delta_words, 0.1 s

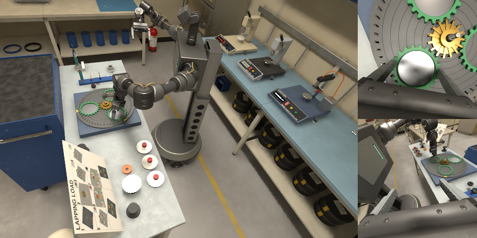R -177 764 1434, 17 48 -86, -97 -4 -22, 110. L -279 1017 906, -22 97 2, 11 0 99, 110. Base. Camera 1093, 11 75 65, 99 -14 0

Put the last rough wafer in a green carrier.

R right 0 L up 19 B500500500
